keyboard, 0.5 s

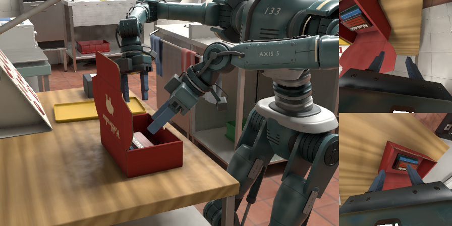R -104 389 1212, 8 93 -36, 85 -25 -46, 59. L -33 350 906, -68 73 8, -10 2 -99, 58. Base. Camera 523, 0 34 94, 100 0 0

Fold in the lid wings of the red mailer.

R> a59 r11 w54 k14 e43 l12 L> a13 s3
